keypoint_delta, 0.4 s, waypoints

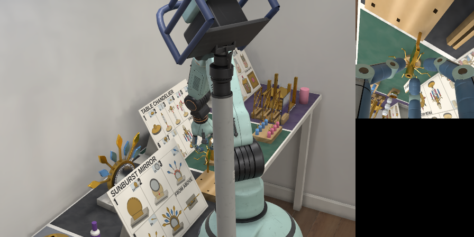R 108 987 1813, 17 94 30, -87 0 49, 30, tips 0 -23 146, 20 12 146, -19 11 146. Base. Camera 1153, 0 43 90, 100 1 0

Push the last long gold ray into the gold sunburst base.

R505532511504500497496500502t500500500i500500500m500500500
